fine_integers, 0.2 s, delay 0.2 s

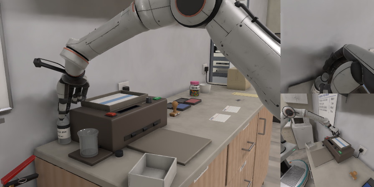R 687 542 128, 13 24 -96, 99 2 14, 40, tips 21 36 177, 33 97 178, 9 97 178, -14 57 94, -30 56 85. Camera -271 380 394, 97 -14 -21, -15 -99 -2
68652,54195,12838,-21115,-21868,-4057,3985,2111,3593,17666,3336,9738,17773,866,9678,17792,-1417,5707,9381,-3009,5558,8491

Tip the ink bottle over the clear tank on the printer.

68657,54202,12813,-21119,-21867,-4040,2990,2111,4093,17666,3336,9338,17773,866,9178,17792,-1430,5730,9422,-3030,5562,8515
